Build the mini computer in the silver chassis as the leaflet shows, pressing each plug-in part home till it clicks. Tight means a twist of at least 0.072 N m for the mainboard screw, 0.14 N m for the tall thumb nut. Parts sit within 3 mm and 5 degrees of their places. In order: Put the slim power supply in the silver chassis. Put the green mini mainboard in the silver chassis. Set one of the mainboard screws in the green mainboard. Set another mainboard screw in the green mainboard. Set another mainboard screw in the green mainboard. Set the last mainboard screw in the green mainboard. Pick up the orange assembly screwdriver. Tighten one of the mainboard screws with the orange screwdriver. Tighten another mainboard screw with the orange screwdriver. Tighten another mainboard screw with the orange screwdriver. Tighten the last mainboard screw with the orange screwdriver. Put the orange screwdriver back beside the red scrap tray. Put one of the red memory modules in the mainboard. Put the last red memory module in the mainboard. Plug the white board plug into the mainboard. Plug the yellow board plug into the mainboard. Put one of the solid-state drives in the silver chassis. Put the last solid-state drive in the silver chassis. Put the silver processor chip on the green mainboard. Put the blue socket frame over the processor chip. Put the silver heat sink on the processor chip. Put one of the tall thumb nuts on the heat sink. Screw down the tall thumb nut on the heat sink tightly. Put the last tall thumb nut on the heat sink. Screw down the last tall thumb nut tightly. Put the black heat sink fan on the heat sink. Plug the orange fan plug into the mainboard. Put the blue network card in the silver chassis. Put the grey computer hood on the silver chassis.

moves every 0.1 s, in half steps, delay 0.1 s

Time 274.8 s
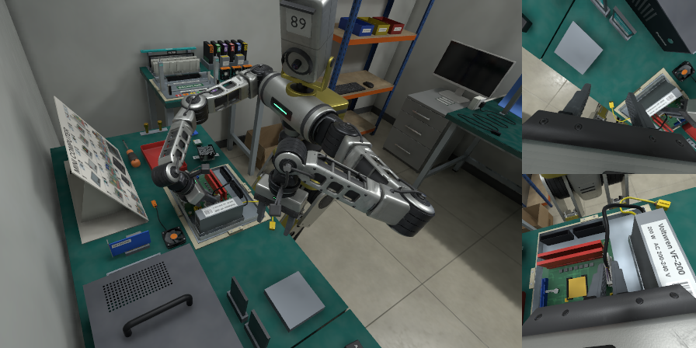C540 R484681425557573536554500416011e461626475 L528641368500600499412500547063e596608358

R500502500
R501494502
R501492502
R501494502
R500502500
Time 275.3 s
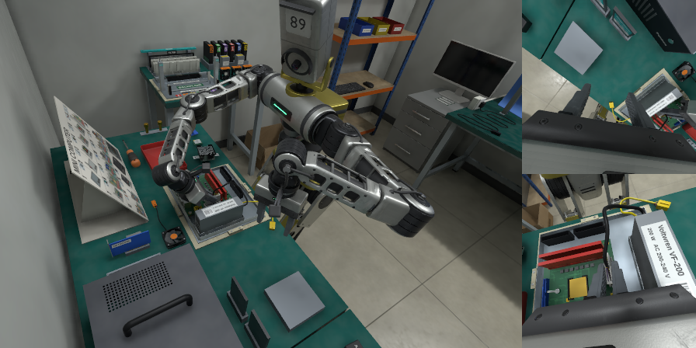C540 R484680425557574536554500416011e460626476 L528642368500600500412500547063e596608358

R500508500
R500512500
R500514500
R503512501
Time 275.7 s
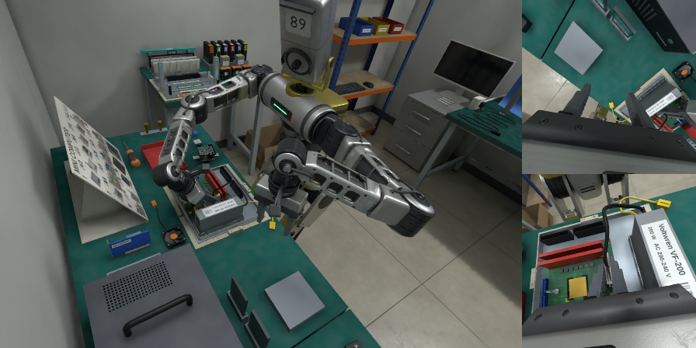C540 R484681425557574536554500416011e460626476 L528641368500600499412500547063e596608358

hold
hold
R501502502
R500494500
R500492500
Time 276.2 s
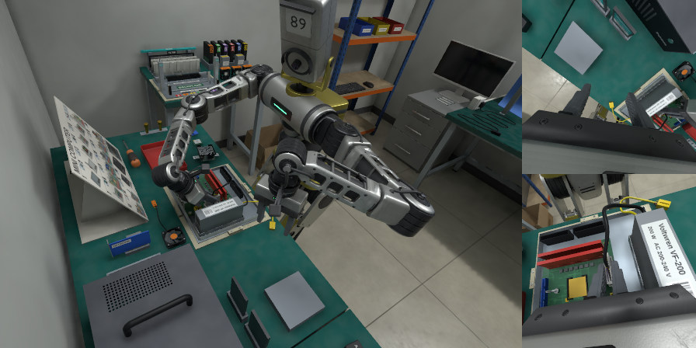C540 R484681425557574536554500416011e460626476 L528642368500600500412500547063e596608358

R499494498
R497502499
R498508501
R500512500
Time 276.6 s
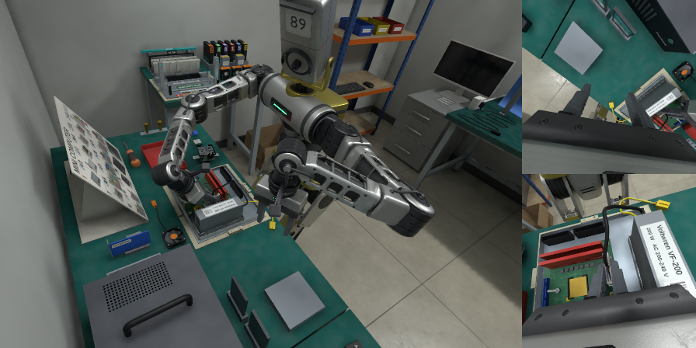C540 R484680425557574536554500416011e460626476 L528642368500600500412500547063e596608358

R500514500
hold
hold
hold
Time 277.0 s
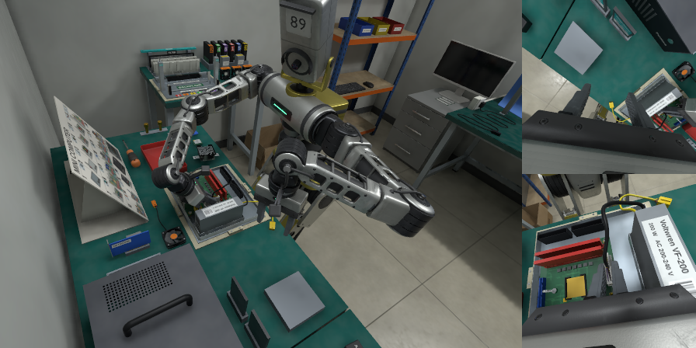C540 R484682425557574536554500416011e461627475 L528642368500600499412500547063e596608358

R501506502
R501514502
R503518503499500503500
R503522503
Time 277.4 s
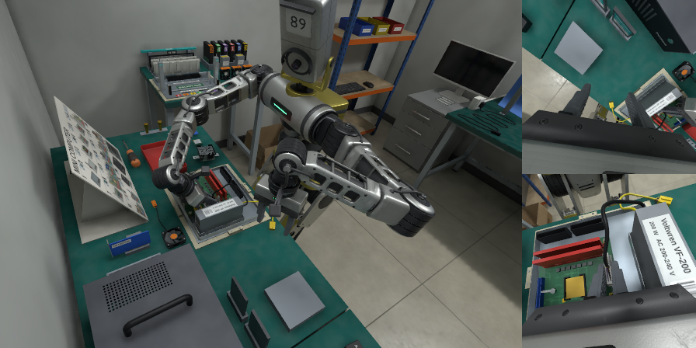C540 R484683425557574536553500415011e461627475 L528641368500600499412500547063e596608358

R506528504
R507530506499500503500
hold
hold
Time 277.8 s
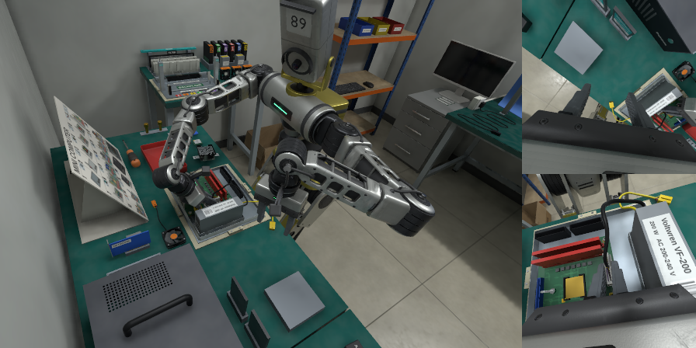C540 R484683425557574535553499415011e461627476 L528642368500600499412500547063e596608358

R504520505
R502510504503498501500
R501502502
R500496500
R500496500502500499500
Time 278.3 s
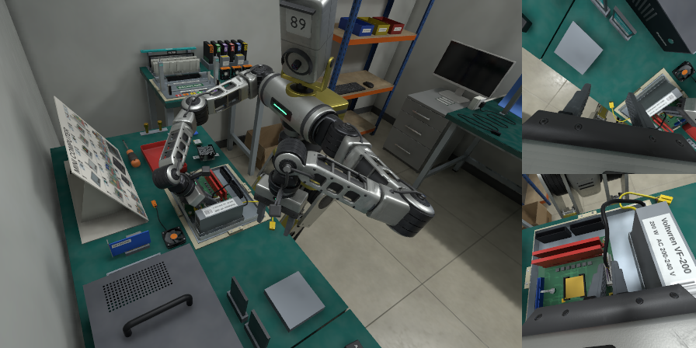C540 R484683425557574536554500416011e461627476 L528642368500600500412500547063e596608358

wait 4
R500494500
R500492500
hold
hold
L504512520507494497469
L508526540515488496500
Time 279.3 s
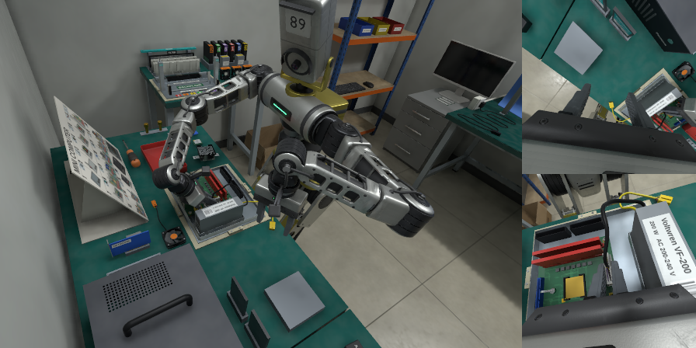C540 R484683425557574536554500416011e460627476 L528642368500600500411500546063e596608358

L513538560524484494500
L519546575529480492500
L520550583532476488500
L519552585533474490500
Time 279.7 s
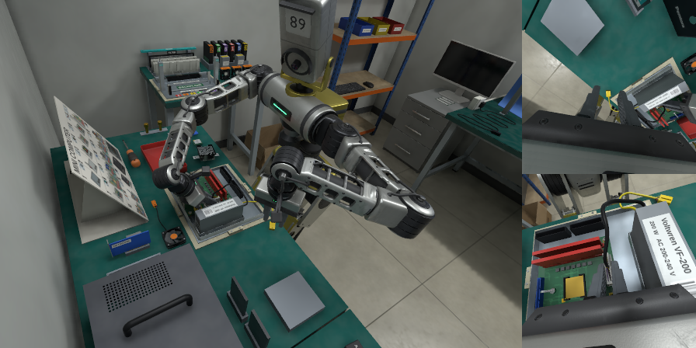C540 R484683425557574536554500416011e460627476 L530651382505598519406498534032e598611359

L517552586533474490500
L519552583533476490500
L515556576531478491500
L512562564525482493500
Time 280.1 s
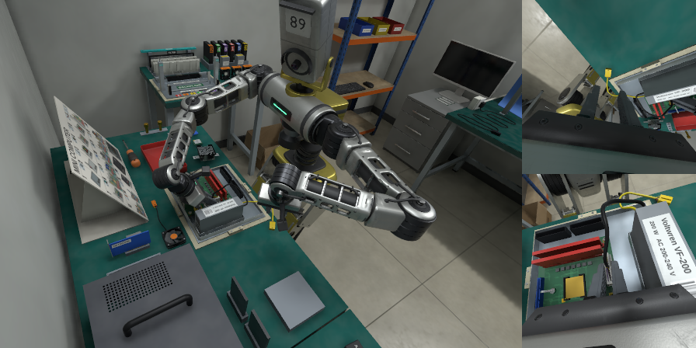C540 R484683425557574536554500416011e460627476 L534662400506590543401500515032e601614360

L508566540515490496500
L504564514
L501550502500498500500
L500534500
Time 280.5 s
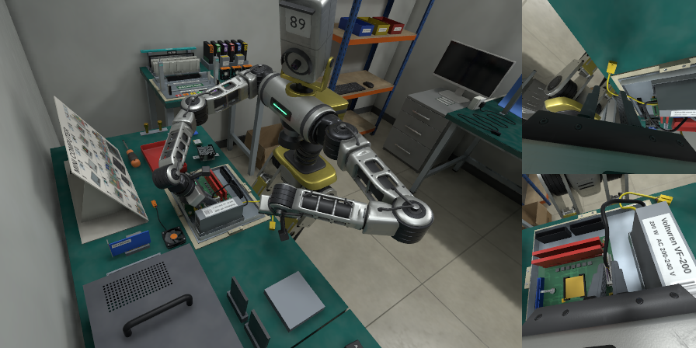C540 R484683425557574536554500416011e460627476 L535676408506585552400502509032e601616360

L502516499
hold
hold
hold
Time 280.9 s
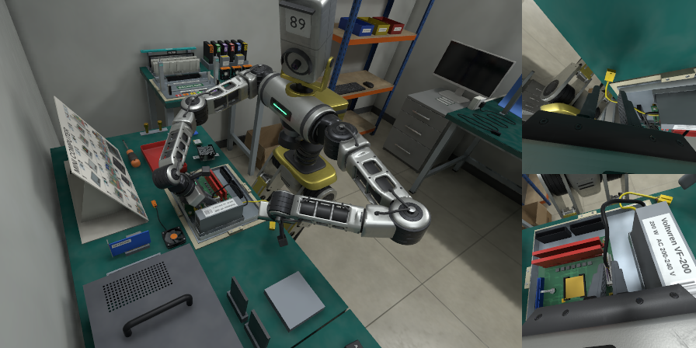C540 R484683425557574536554500416011e460627476 L535679407505585552400501508032e600617360

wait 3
L501518502
L503536501501502502500
L502548499
L502550499501500502500
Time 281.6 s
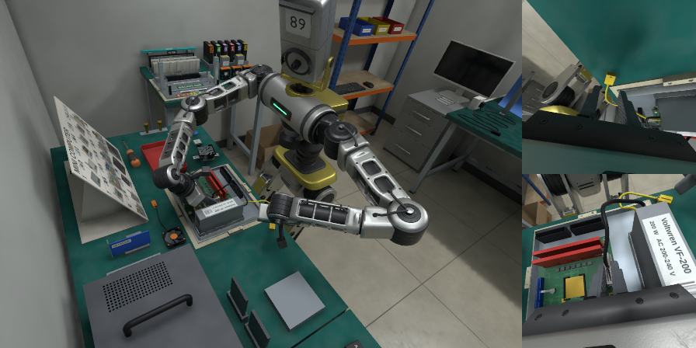C540 R484683425557574536554500416011e460627476 L536684408505585552400501509032e599618359

L503540501
L500526500
L500514500
hold
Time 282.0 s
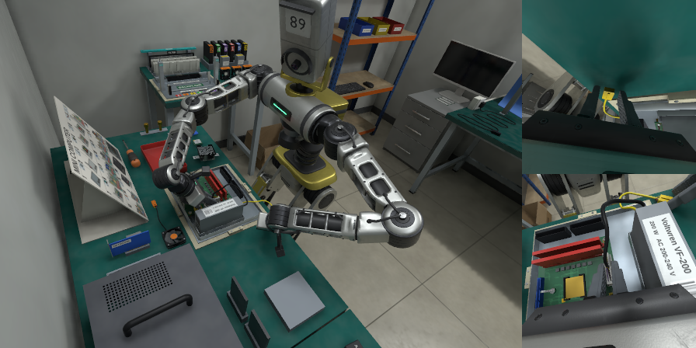C540 R484683425557574536554500416011e460627476 L536692407505585553400500509032e598620359

hold
L502498499500500500467
hold
hold
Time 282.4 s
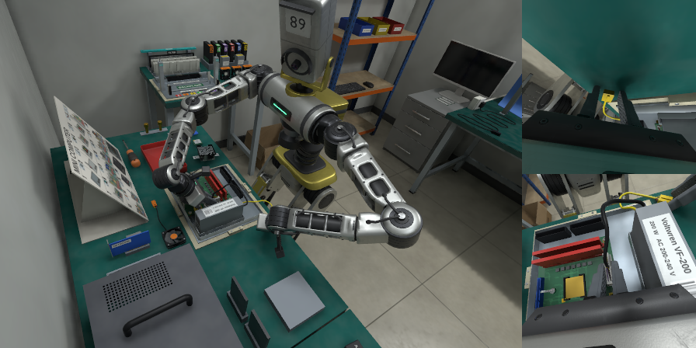C540 R484683425557574536554500416011e460627476 L536692407505585553400500509017e598620359

hold
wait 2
R500492500502500499510
R500492500502500499509
hold
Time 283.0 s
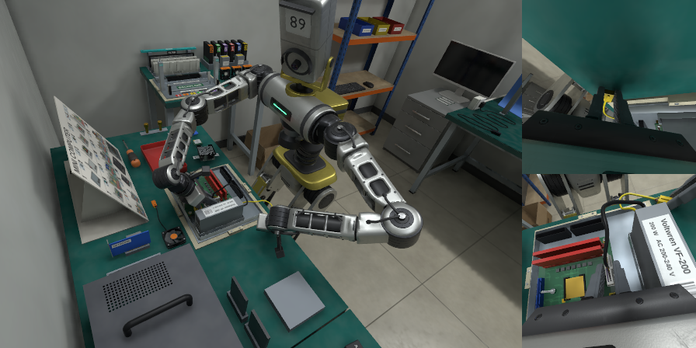C540 R484682425557574536554500416020e461627475 L536692407505585553400500509017e598620359

hold
L498488501
L500466500
L494442502503498501500
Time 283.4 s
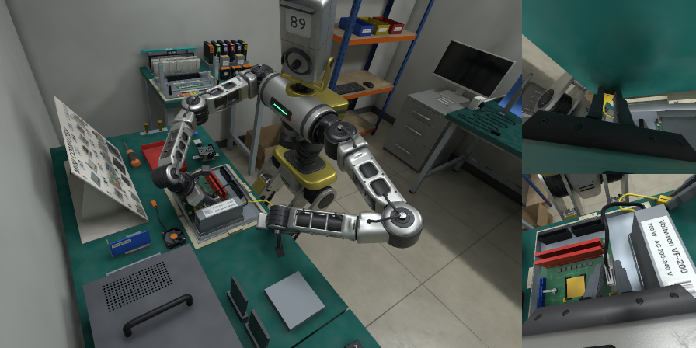C540 R484682425557574536554500416020e461627475 L536689407505585553400500509017e599619359

L483422505505494502500
L463418510513490505500
L439430515521482508500
L419448520526476510500
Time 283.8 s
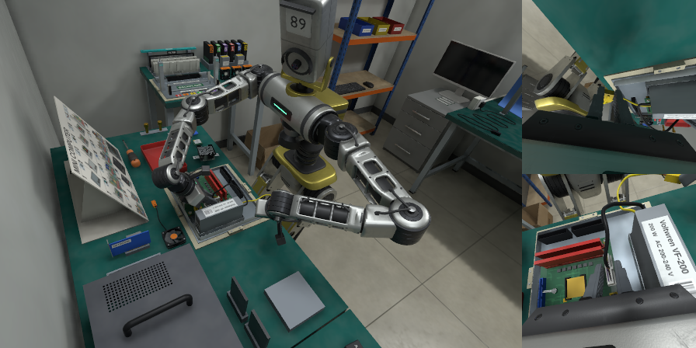C540 R484682425557574536554500416020e461627475 L528673409497580560400496500017e599617359

L413462520529476512500
L411472521530474513500
L410474519530474513500e464510492
L414476517529474512500
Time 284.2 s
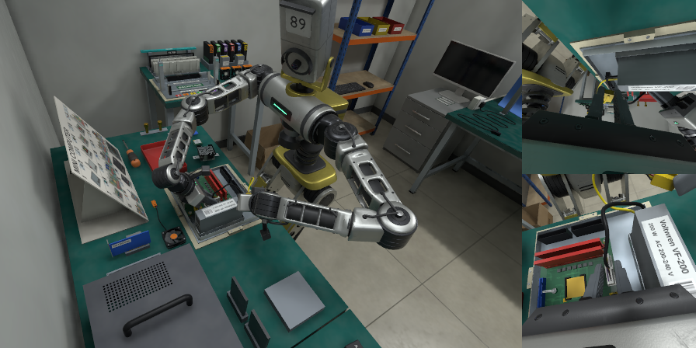C540 R484682425557574536554500416020e461627475 L509666414478564574403490480017e590620357

L420476517526476510500
L436482514521480508500
L456486508514486507500
R494492496 L476492504509492505500
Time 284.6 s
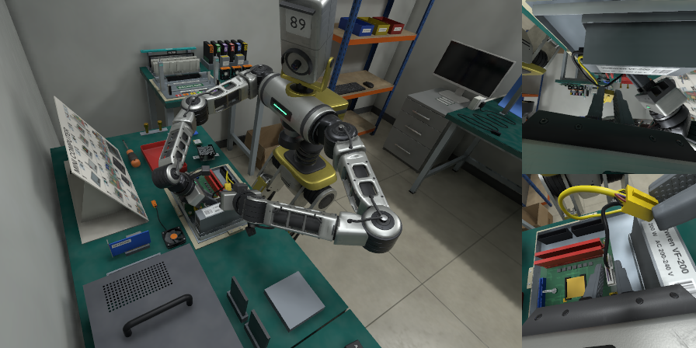C540 R484682425557574536554500416020e461627475 L495662417463550578407488464017e584623356

R483476490 L490496502
R476464484
R476460484
R479454487
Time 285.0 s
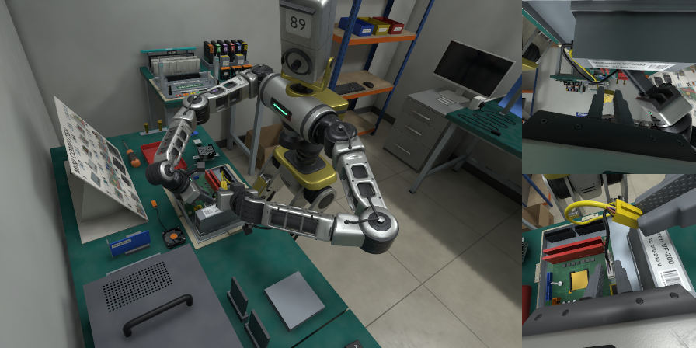C540 R480676422557574536553500415020e463624472 L493661417462549579408488463017e583623356

R485450491
R494440496
R498428501497500499500
R501438502486502497508
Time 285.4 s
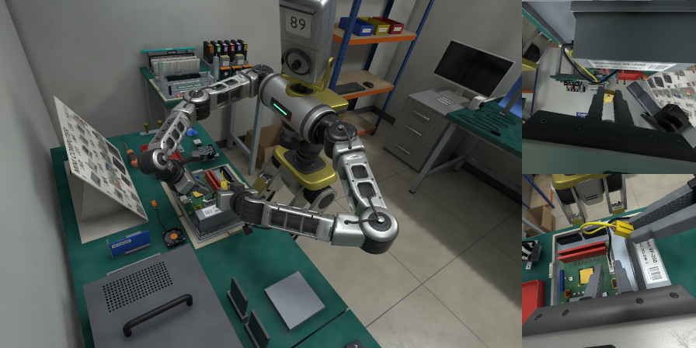C540 R478663421557574536554499416020e462617472 L493661417462549579408488463017e584623356

R505466507472506495500
R508488509462508492500
R508494509457510490500 L500500500
R510492509457510490500
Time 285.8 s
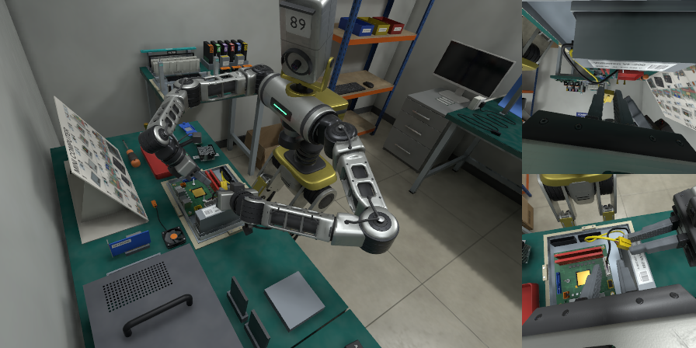C540 R479658423562578512548475416028e450617488 L493661417462549579408488463017e584623356

R510492509457508492500e465518585
R508490509457508492500e472518582
R508490508457508490500
R508490508457508490500
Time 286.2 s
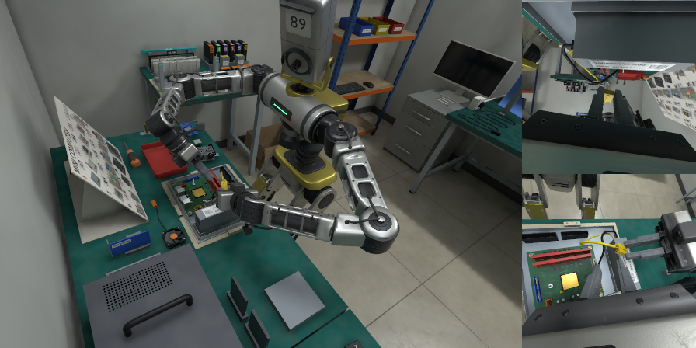C540 R481656424567573483541446426028e444622506 L494661417462549579408488463017e584623356

R508490509457508492500
R507488510457508492500
R507488510459508491500
R506488508464508492500
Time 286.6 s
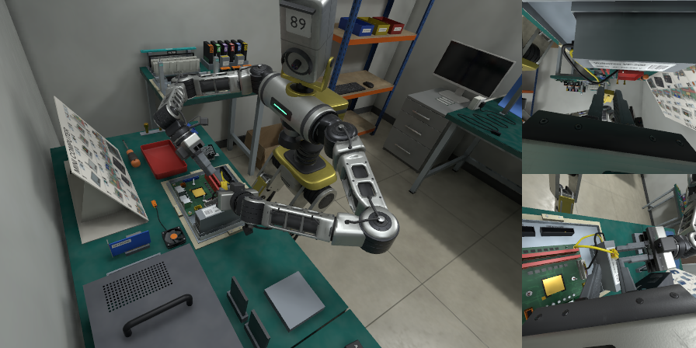C540 R483653427569559458533423445028e443630521 L494661417462549579408488463017e584623356

R505490507472506495500
R502494506483504496500
hold
hold
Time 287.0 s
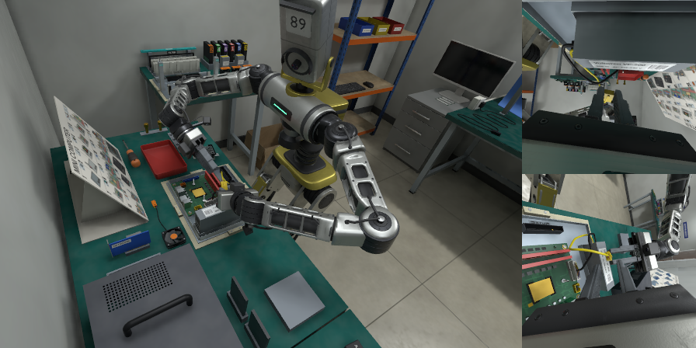C540 R483652428569550447529415456028e444634528 L494661417462549579408488463017e584623356

R502500499500498500500
hold
R500500500500500500500
hold
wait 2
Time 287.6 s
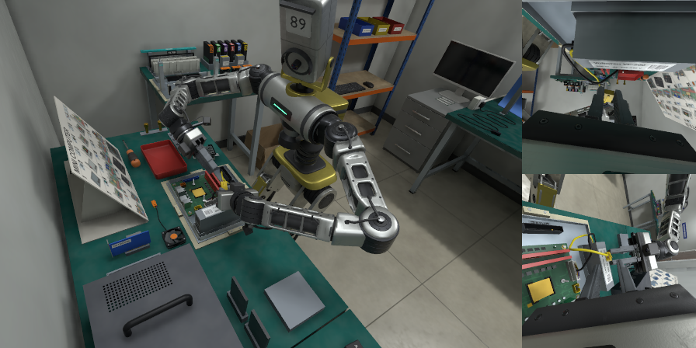C540 R483652428569550448529415456028e444634528 L493661417462549579408488463017e584623356

hold
R500504500
hold
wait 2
R512508493
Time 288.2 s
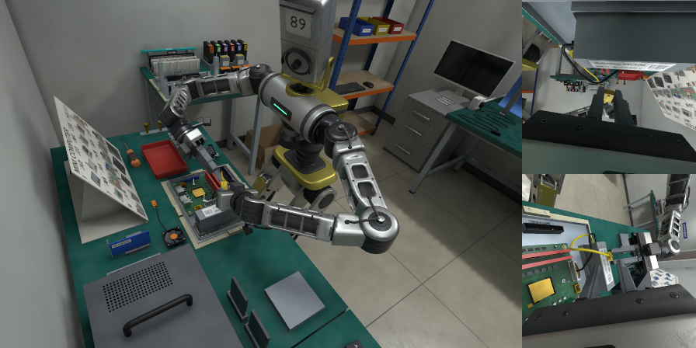C540 R483652428569550448529415456028e445634528 L493661417462549579408488463017e584623356

R522518484497500499500
R528522479
R528520479
R524518481
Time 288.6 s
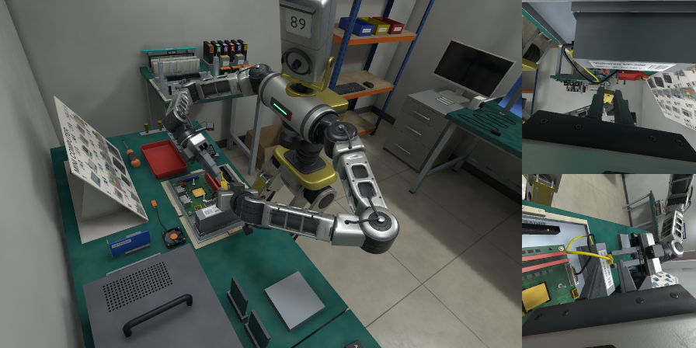C540 R488656424569549447528414457028e445637524 L493661417462549579408488463017e584623356

R521516482
R518514486
R515510489e500498489
R508506494
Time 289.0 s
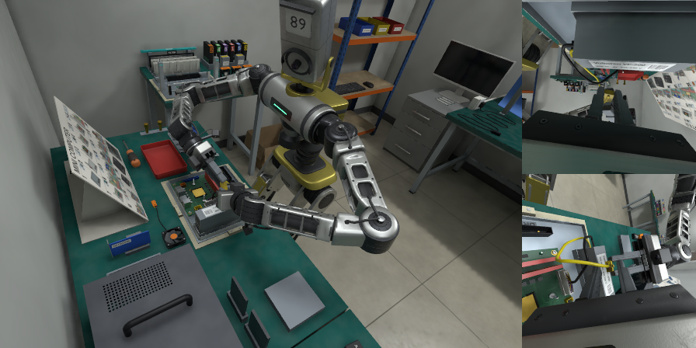C540 R492659421569549447528414457028e446638521 L493661417462549579408488463017e584623356

hold
hold
R498500501500500500472
hold
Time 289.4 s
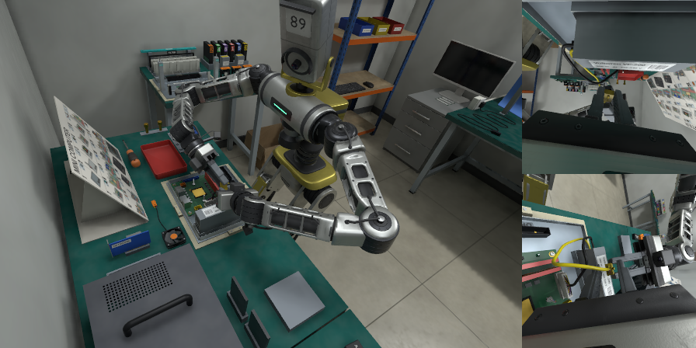C540 R493660420569549447528414457025e446638521 L493661417462549579408488463017e584623356

hold
hold
hold
hold
L500500500500500500514
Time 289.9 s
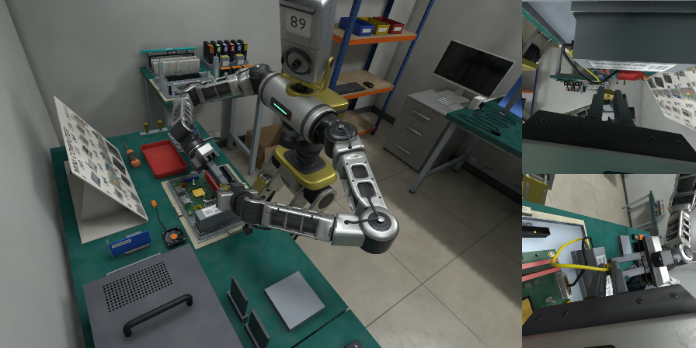C540 R493659420569549447528414458011e446638521 L493661417462549579408488463017e583623356

hold
R500500500
hold
R497502499505500502500 L505494491
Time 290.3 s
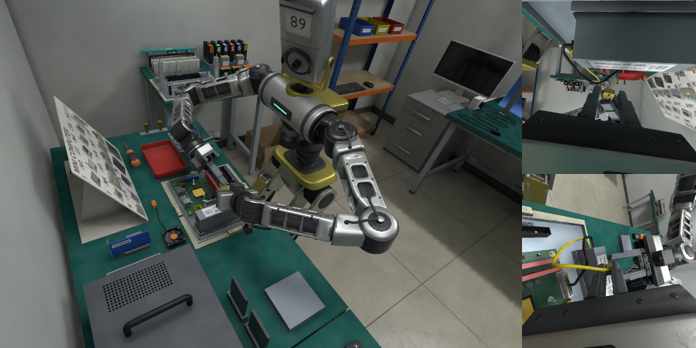C540 R493660420569549447528414457011e446638521 L493661417462548579408488463031e583623356

R490508498515500504500 L511484476
R483512496525498509500 L516478462
R479518496533496512500 L519474459
R474522496539496514500 L519468463
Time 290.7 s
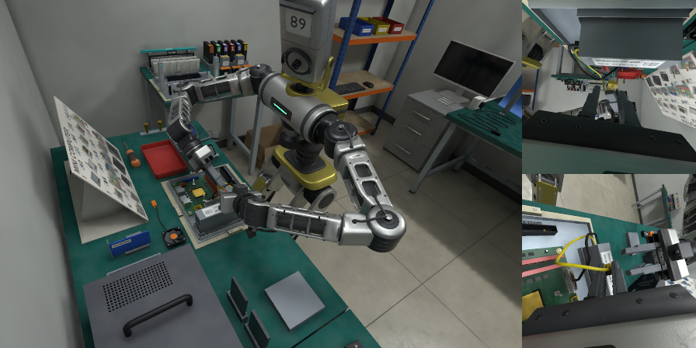C540 R490662420567562458534425443011e445633515 L497657410462549579408488463031e589621357

R472520497539496516500 L515458474496502500500
R471518497542494517500 L516460476487508499500
R471520497542494517500 L526476469475516498500
R471520497542496517500 L533490460467522499500
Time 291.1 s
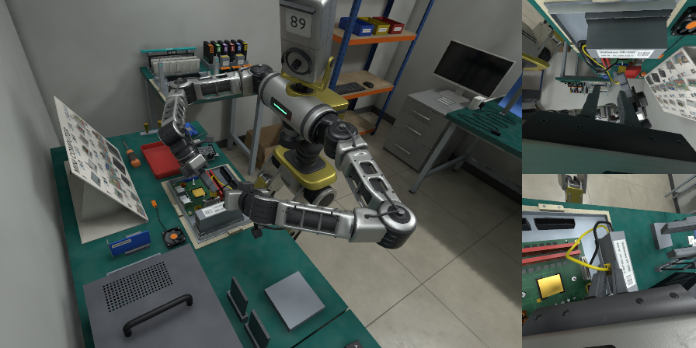C540 R483667419559578482544450425011e446624501 L501649404467557576406485470031e591617357

R471518497541496515500 L537494456462526499500
R471518497541496515500 L539492453462526497500
R471518497540494518500 L539492453462526497500
R471520497538494516500 L537492454460526498500
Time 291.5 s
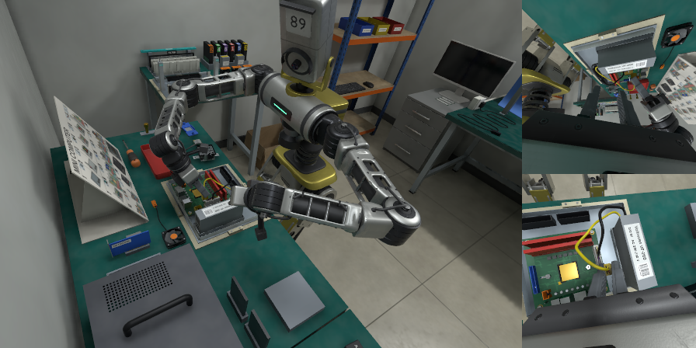C540 R477671419550586510551481416011e452619485 L509648394481577561402481494031e591614357

R473526498537496515500 L536490452460526498500
R480530500526498510500 L536490452462526497500
R491534499 L536490452462526497500
R496528502503500501500 L536490452460526498500
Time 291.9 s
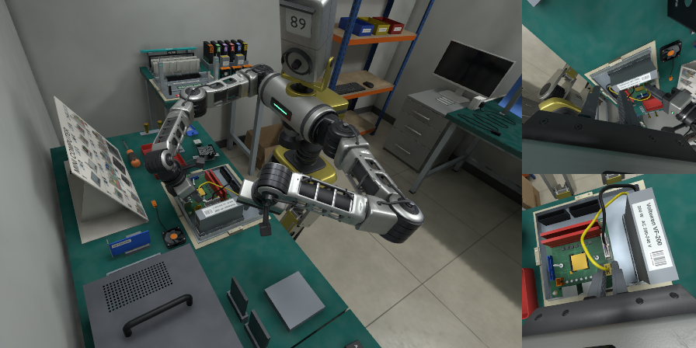C540 R473677418543586528553501415011e460620474 L517646383493592539403485518031e592612357

L535488450460526498500
R500502500 L535488450462526499500e513486505
L532488453464524498500
L526490460471520497500
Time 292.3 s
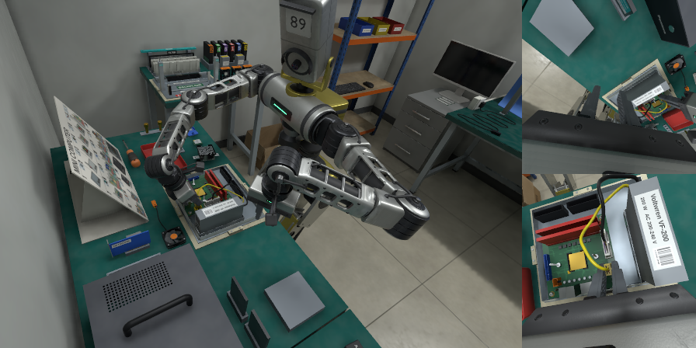C540 R473679419543586528553501415011e461621474 L525643372499599511408494539031e594609358

R499500498 L520492470478514499500
L513496484487508499500
L504498494
hold
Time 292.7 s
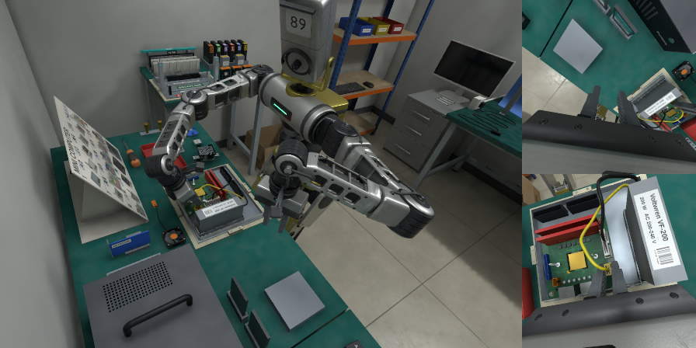C540 R473679418543586528553501415011e461621474 L528642368500600501411499546031e596609358

hold
hold
R502506499498500501500
R503510501
R501508502498500501500
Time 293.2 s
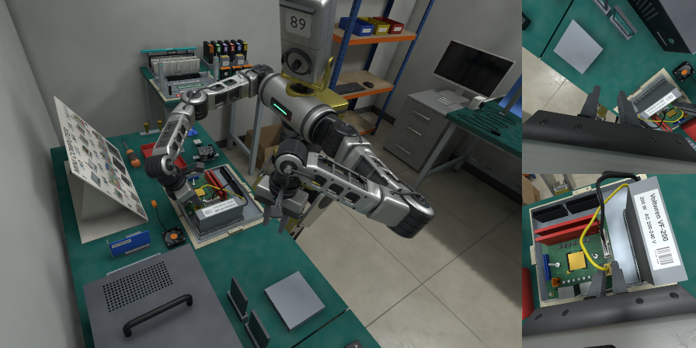C540 R473679418543586527553500415011e461621474 L528642368500600501411499546031e596609358

R500504500
hold
hold
R500506500
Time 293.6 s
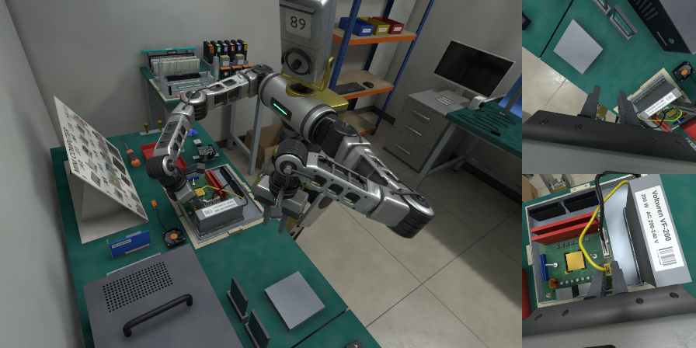C540 R473680418543586527553500415011e460622474 L528642368500600501411499546031e596609358

R500512500
R501514497
R500512500
R500506500
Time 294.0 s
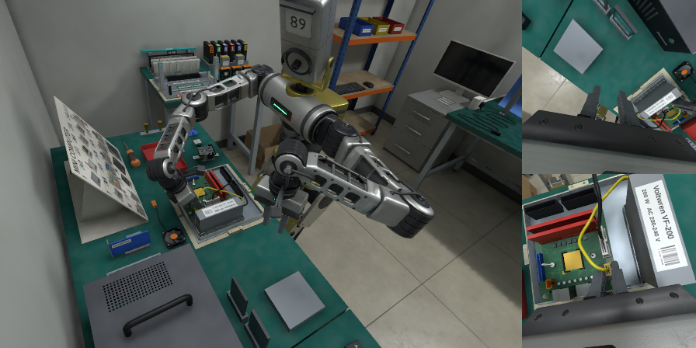C540 R473683418542587527553500415011e461623474 L528642368500600501411499546031e596609358

hold
R500500500
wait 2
R500508500
R501514502
R503518503499498503500
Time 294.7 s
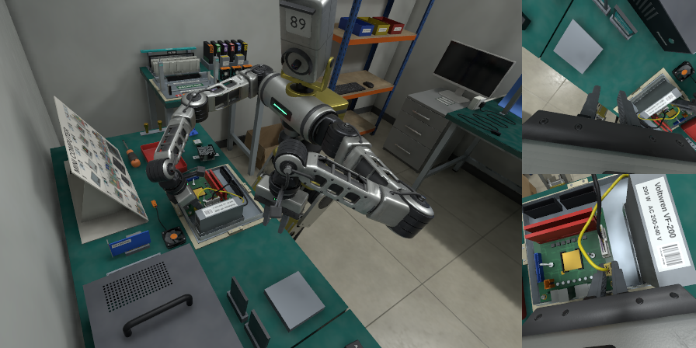C540 R473683418543586527553500415011e461623474 L528642368500600501411499546031e596609358

R503526503
R506530504
R506534504
hold
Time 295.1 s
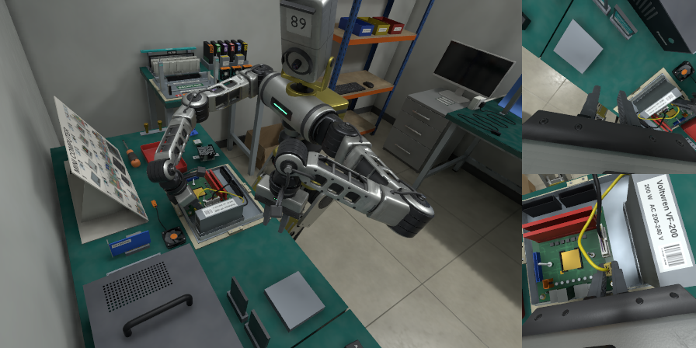C540 R473684418542587526554500416011e461624474 L528642368500600501411499546031e596609358

hold
R505524502
R503512503
R503504501502500499500
R500498500
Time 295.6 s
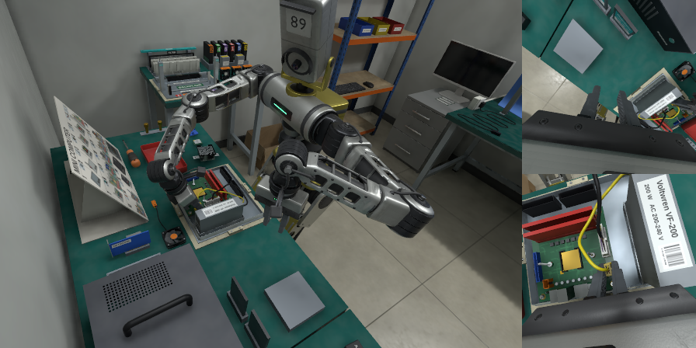C540 R473684418542587526554500416011e461624474 L528642368500600501411500546031e596609358

R500496500
hold
hold
R502496499502500499510
R500496500502500499509
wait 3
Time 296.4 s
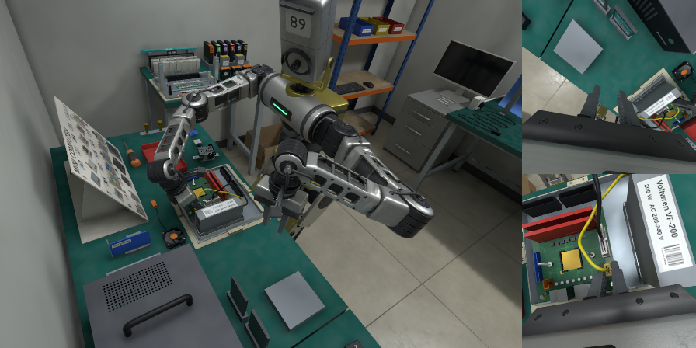C540 R473684418542587526554500416011e461623474 L528642368500600501411499546031e596609358

hold
R497492499 L498504496499510498491
R489476494 L493508490498524496500
R483462490 L488514481500540496500
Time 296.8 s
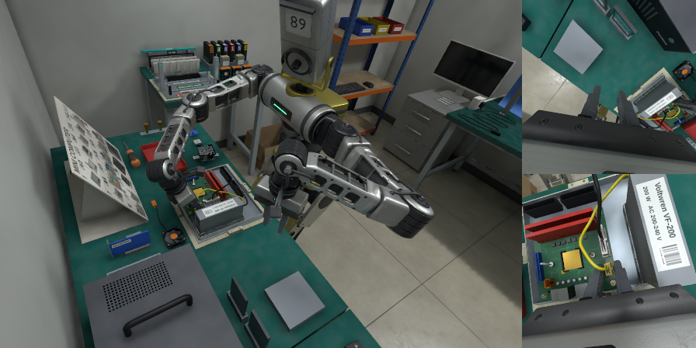C540 R473682418542586527554500416020e462622473 L528642368501600500414500551022e595609358

R482458488 L484518474500556496500
R484456489 L482522469499566494500
R491452493 L479522467499572494500
R495444498 L479522467501572493500
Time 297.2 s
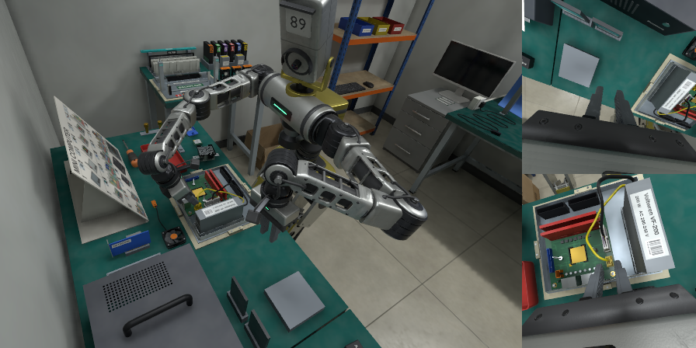C540 R469672415542586527554500416020e464617470 L524646362505600499443503582022e590610356

R496434502 L479522467499572492500e477498497
R494428516499502503500 L479522467499572492500
R489428540498504505500e453448557 L479522467499572494500
R480442565496506511500e436456584 L479524467499572494500
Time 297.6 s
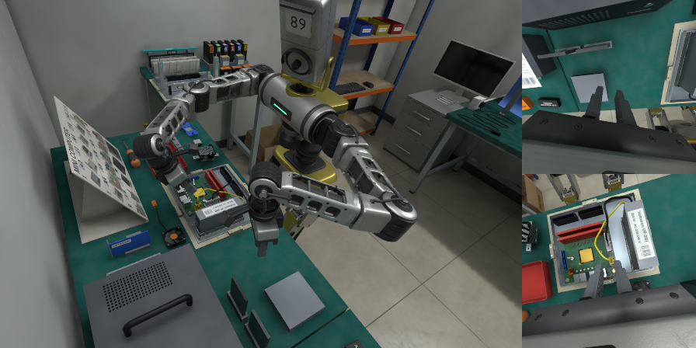C540 R468658418541587526553500415020e458608476 L520651354510599496494505600022e585611355

R475466585495506513500e434470605 L479522466499572494500
R472484592492508512500e442476612 L479520466499572494500
R470490598495508513500e454484616 L479522467499572494500
R470490598495508513500e467484615 L479522467499570494500
